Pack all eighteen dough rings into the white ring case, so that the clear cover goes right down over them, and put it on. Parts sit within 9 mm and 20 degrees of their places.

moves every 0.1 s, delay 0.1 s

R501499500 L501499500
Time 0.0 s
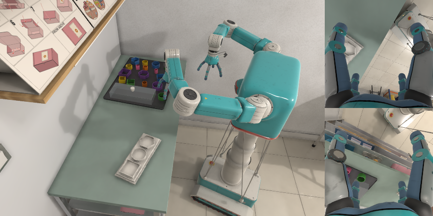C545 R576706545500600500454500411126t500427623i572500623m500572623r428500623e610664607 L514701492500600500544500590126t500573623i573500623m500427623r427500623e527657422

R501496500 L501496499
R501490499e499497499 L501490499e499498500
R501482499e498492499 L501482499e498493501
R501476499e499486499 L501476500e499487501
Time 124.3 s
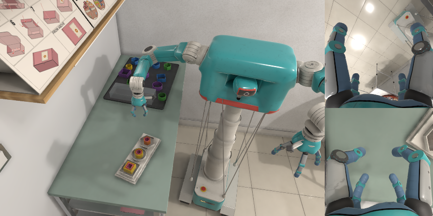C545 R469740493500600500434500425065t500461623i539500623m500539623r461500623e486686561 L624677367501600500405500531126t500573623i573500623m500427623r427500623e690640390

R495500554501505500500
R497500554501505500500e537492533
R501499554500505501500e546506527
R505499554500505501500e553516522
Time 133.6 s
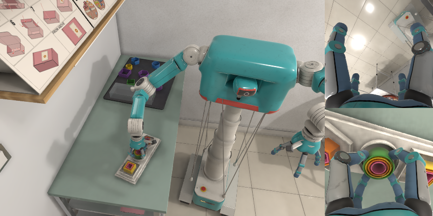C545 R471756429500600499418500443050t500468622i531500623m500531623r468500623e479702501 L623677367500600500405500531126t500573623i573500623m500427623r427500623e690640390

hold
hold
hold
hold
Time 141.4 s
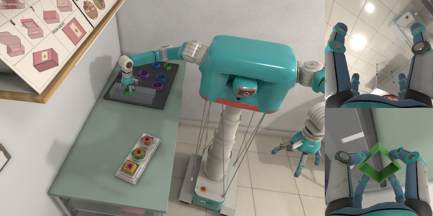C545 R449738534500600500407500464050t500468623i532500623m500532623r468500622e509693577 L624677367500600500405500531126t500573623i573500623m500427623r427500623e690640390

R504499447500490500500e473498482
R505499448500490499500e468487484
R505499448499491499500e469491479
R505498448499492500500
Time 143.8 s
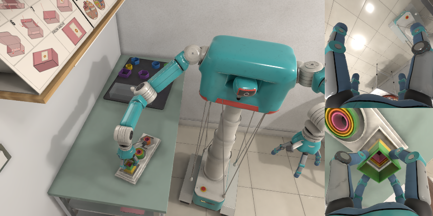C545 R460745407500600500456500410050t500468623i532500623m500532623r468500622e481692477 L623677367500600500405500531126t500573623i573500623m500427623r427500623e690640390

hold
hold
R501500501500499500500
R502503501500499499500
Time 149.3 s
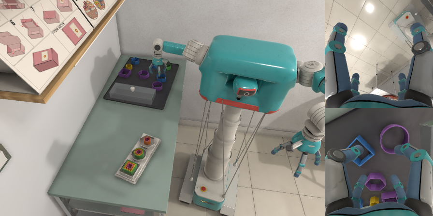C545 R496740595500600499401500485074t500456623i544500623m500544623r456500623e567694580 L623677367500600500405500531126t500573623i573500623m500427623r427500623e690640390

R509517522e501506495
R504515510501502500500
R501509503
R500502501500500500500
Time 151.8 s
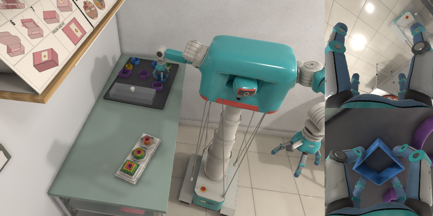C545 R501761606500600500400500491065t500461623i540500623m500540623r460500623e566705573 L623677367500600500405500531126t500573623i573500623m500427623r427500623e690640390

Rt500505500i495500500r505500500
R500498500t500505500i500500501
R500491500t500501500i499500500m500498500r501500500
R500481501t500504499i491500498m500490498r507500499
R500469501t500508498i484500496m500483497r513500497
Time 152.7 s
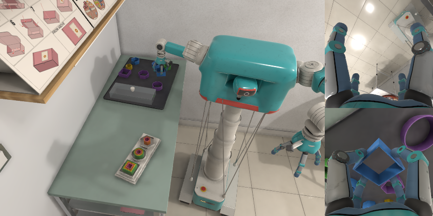C545 R500744604500600500401500489060t500464623i536500623m500537623r463500623e567699577 L624677367500600500405500531126t500573623i573500623m500427623r427500623e690640390

R480490455500493499500e486510497
R479497452499493499500e482513496
R479498452499492500500e480513495
R478499452500492500500e478507500
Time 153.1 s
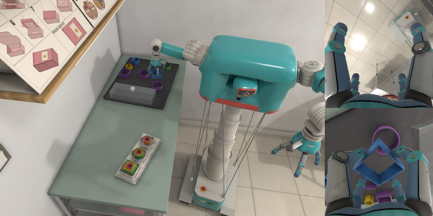C545 R491738585500600500402500480060t500464623i536500623m500537623r463500623e561703576 L623677367500600500405500531126t500573623i573500623m500427623r427500623e690640390

R477499452500492500500e475502504
R478499452499492500500e471499506
R478499452499493500500e467497506
R477499452499493500500e462492508
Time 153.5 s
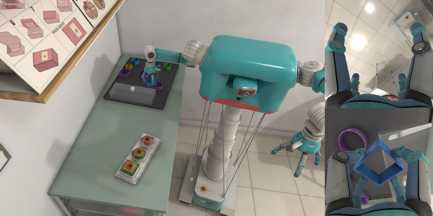C545 R482738563500600500405500468060t500464623i536500623m500537623r463500623e550704577 L623677367500600500405500531126t500573623i573500623m500427623r427500623e690640390

R478499452499492500500e458487508
R480499452500492500500e456487504
R481499450500492500500e454490499
R485498449499493500500e453491494
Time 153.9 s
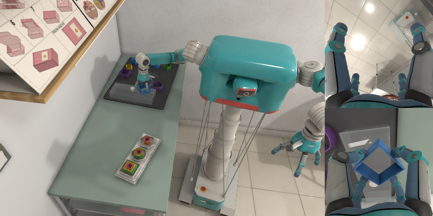C545 R472738542500600501410500457060t500464623i536500623m500537623r463500623e532700580 L623677367500600500405500531126t500573623i573500623m500427623r427500623e690640390

R489498449499493500500e454490490
R493499449499492500500e454489486
R496499448499492500500e454488482
R499498447500492500500e453486478
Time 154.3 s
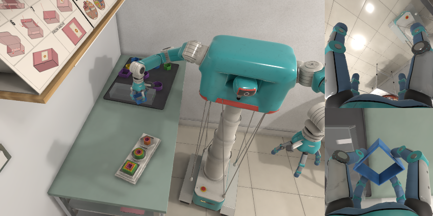C545 R467738519500600500415500447060t500464623i536500623m500537623r463500623e511695576 L623677367500600500405500531126t500573623i573500623m500427623r427500623e690640390

R500498447500492500500e456489472
R501499448499493500500e463499465
R501499448499493500500
R500499448499492500500
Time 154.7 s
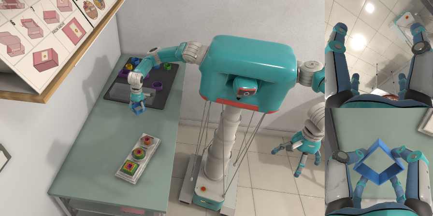C545 R467739495500600501422500437060t500464623i536500623m500537623r463500623e491691563 L623677367500600500405500531126t500573623i573500623m500427623r427500623e690640390

R500498447499492500500e470499455
R500498446500492500500e471495453
R499498447500492500500e477499450
R498498447499492500500
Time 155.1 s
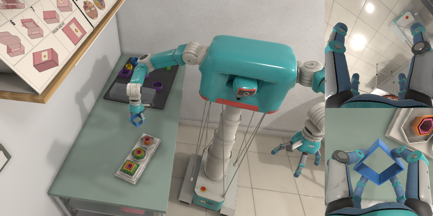C545 R466739472500600501430500429060t500464623i536500623m500537623r463500623e478692543 L623677367500600500405500531126t500573623i573500623m500427623r427500623e690640390

R497498448499492500500
R497499448499492500500
R496499447499492500500
R496498447500492500500
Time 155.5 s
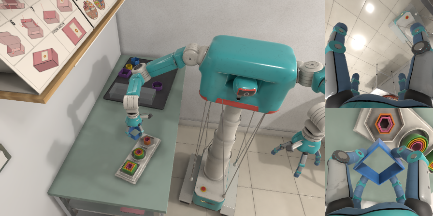C545 R465739449500600500439500421060t500464623i536500623m500537623r463500623e473694520 L623677367500600500405500531126t500573623i573500623m500427623r427500623e690640390

R495498448500492500500
R495499448499493500500
R494500449499493501500
R495505454499493501500
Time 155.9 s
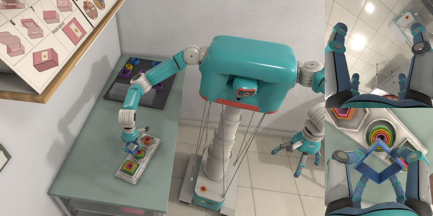C545 R462739425501600501448501414060t500464623i536500623m500537623r463500623e474694496 L623677367500600500405500531126t500573623i573500623m500427623r427500623e690640390

R496510461499494500500
R497513475499496500500
R498512488
R499507497
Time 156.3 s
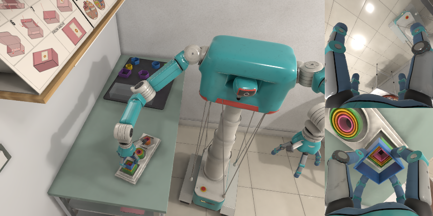C545 R460743408501600500456501410060t500464623i536500623m500537623r463500623e480691478 L623677367500600500405500531126t500573623i573500623m500427623r427500623e690640390

hold
hold
hold
hold
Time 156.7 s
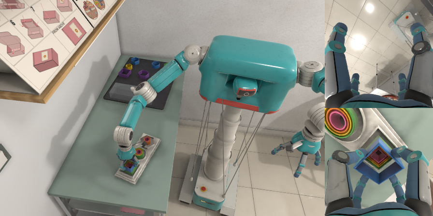C545 R460745407500600500456500410060t500464623i536500623m500537623r463500623e480692476 L623677367500600500405500531126t500573623i573500623m500427623r427500623e690640390

hold
hold
R501498502
hold
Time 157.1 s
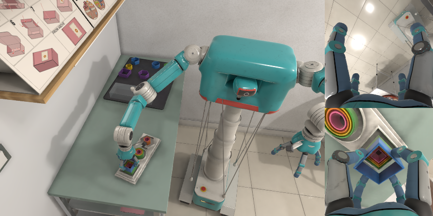C545 R460745407500600500456500410060t500464623i536500623m500537623r463500623e480692477 L623677367500600500405500531126t500573623i573500623m500427623r427500623e690640390

hold
hold
R501499501500499500500
R501501501
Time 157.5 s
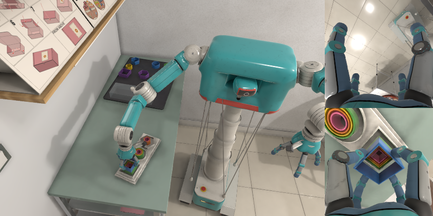C545 R460745407500600500456500410060t500464623i536500623m500537623r463500623e480692477 L623677367500600500405500531126t500573623i573500623m500427623r427500623e690640390

R501506501
R500511501
R501513501
R501514501
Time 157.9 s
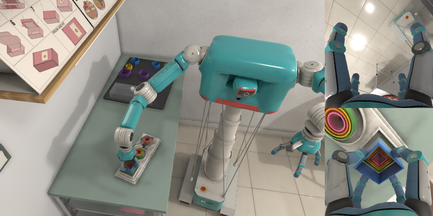C545 R460748407500600500457500410060t500464623i536500623m500537623r463500623e481693477 L623677367500600500405500531126t500573623i573500623m500427623r427500623e690640390

R500513501
R500511501
R501506501
hold
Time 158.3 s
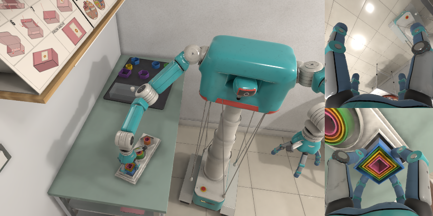C545 R460755407500600500457500410060t500464623i536500623m500537623r463500623e483695476 L623677367500600500405500531126t500573623i573500623m500427623r427500623e690640390

hold
R500498501500499500500t500508498i487501497m500487497r512501497
Rt500503499i496500499m500496499r504500499
Rt500499500i501500500m500501500r499500500
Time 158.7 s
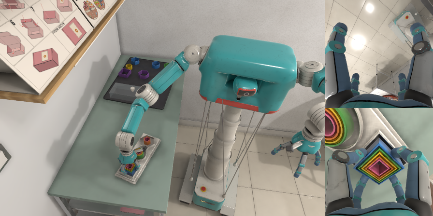C545 R461755407500600500458500409060t500464623i537500623m500537623r463500623e483695476 L623677367500600500405500531126t500573623i573500623m500427623r427500623e690640390

R500496501t500498500i502500500m500502500r498500500
R500490501t500497500i503500500m500503500r497500500
R500482501t500496500i504500500m500504500r496500500
R501470501t500494500i506500500m500505500r494500500
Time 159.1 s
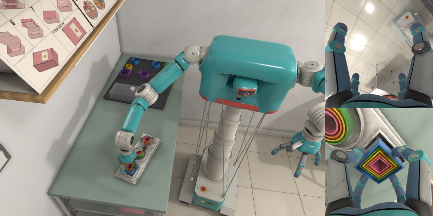C545 R460753407500600500458500409065t500461623i539500623m500540623r460500623e482694476 L623677367500600500405500531126t500573623i573500623m500427623r427500623e690640390

R500461503r496500500
R497460516
R495467532500501500500
R492479545
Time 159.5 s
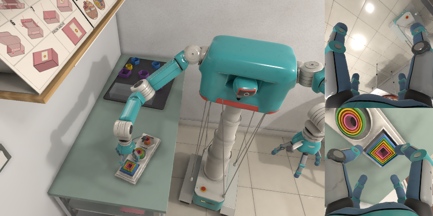C545 R460737412500600500458500409075t500456623i544500623m500544623r456500623e478691480 L623677367500600500405500531126t500573623i573500623m500427623r427500623e690640390

R491491550
R492497552
R492498552
R491498553
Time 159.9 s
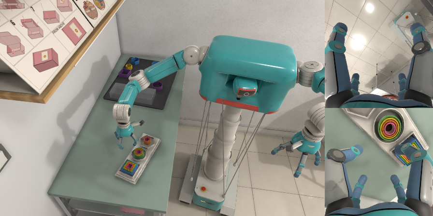C545 R456734434500600500457500410075t500455623i544500623m500544623r456500623e471690501 L623677367500600500405500531126t500573623i573500623m500427623r427500623e690640390

R491499553
R491499552
R491499552
R491499552
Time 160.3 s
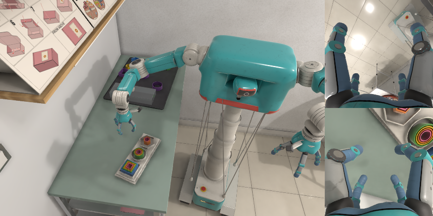C545 R452734457500600500457500410075t500455623i544500623m500544623r456500623e470687524 L623677367501600500405500531126t500573623i573500623m500427623r427500623e690640390

R491499552 L501498501
R491499552
R491499553
R491499552
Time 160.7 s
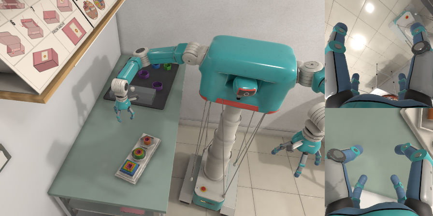C545 R448733479500600500458500409075t500455623i544500623m500544623r456500623e474680545 L624677367500600500405500531126t500573623i573500623m500427623r427500623e690640390

R492499552
R492500553
R491500553 L500499501
R492499548
